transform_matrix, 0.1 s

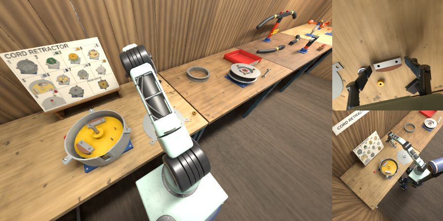R 666 -130 878, -2 -14 -99, 100 -4 -1, 110. Base. Camera -14 95 1461, 54 -33 -77, -52 -85 0
matrix: 0.037 0.999 -0.016 0.666 0.989 -0.039 -0.140 -0.130 -0.141 -0.011 -0.990 0.878; gripper: 0.110
base: 0.000 0.000 0.000

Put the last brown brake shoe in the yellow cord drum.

matrix: 0.038 0.999 -0.014 0.666 0.989 -0.039 -0.140 -0.130 -0.141 -0.009 -0.990 0.871
